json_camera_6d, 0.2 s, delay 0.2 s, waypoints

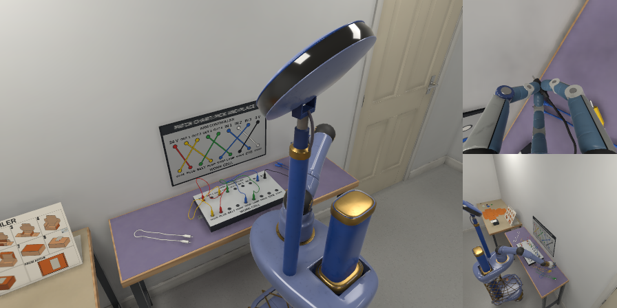R 380 -17 1868, -26 18 95, 31 94 -10, 7, tips 0 -9 144, 11 4 146, -13 5 146. Base. Camera 1157, -6 -82 -57
{"arm": {"position": [0.380, -0.017, 1.868], "rotation": [0.914, -0.273, 0.301, 0.314, 0.945, -0.097], "gripper": 0.007, "thumb": [0.000, -0.009, 0.144], "index": [0.011, 0.004, 0.146], "middle": [-0.013, 0.005, 0.146]}, "base": [0.000, 0.000, 0.000]}

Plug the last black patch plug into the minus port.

{"arm": {"position": [0.375, -0.078, 1.826], "rotation": [0.914, -0.273, 0.301, 0.314, 0.944, -0.098], "gripper": 0.000, "thumb": [0.000, -0.008, 0.144], "index": [0.002, 0.002, 0.142], "middle": [-0.005, 0.003, 0.143]}, "base": [0.000, 0.000, 0.000]}
